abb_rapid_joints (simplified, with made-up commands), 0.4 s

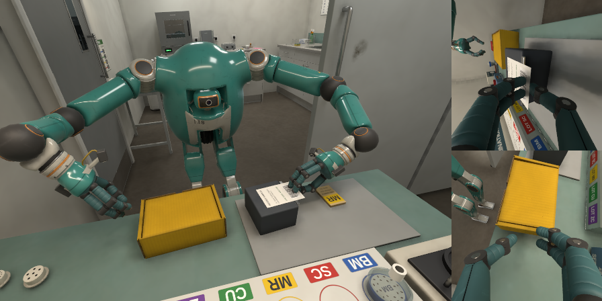R joints 69 62 -25 74 100 -95 5, 566 -284 136, -3 54 -84, 96 26 13, 30, tips 0 -25 146, 12 23 146, -12 23 147. L joints 70 66 -55 74 142 -60 -88, 576 187 87, 8 -86 -50, -3 50 -87, 1, tips 0 9 146, 12 -9 147, -12 -9 147. Torso joints 415. Base. Camera 1003 -90 504, -85 15 -51, 21 98 -5
T_ROB_R: MoveAbsJ [68.9,62.2,-24.8,74.0,99.6,-95.4,5.0], v10, fine, tool0;
T_ROB_R: g_MoveTo 30.5;
T_ROB_R: Set_thumb [0.0,-24.5,145.5];
T_ROB_R: Set_index [11.5,23.1,146.4];
T_ROB_R: Set_middle [-11.5,23.0,147.0];
T_ROB_L: MoveAbsJ [70.1,66.2,-55.2,74.5,142.0,-59.6,-87.6], v10, fine, tool0;
T_ROB_L: g_MoveTo 1.4;
T_ROB_L: Set_thumb [0.0,9.4,145.8];
T_ROB_L: Set_index [11.5,-9.2,147.0];
T_ROB_L: Set_middle [-11.5,-9.0,146.8];
Set_torso [415.5];
Set_base [0.0,0.0,0.0];

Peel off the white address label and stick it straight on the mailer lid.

T_ROB_R: g_MoveTo 30.9;
T_ROB_R: Set_thumb [0.0,-24.7,145.6];
T_ROB_R: Set_index [11.5,23.2,146.3];
T_ROB_R: Set_middle [-11.5,23.2,147.2];
T_ROB_L: g_MoveTo 0.0;
T_ROB_L: Set_thumb [0.0,0.6,141.4];
T_ROB_L: Set_index [11.5,-1.7,144.0];
T_ROB_L: Set_middle [-11.5,-2.3,143.8];
Set_base [0.1,0.0,0.0];
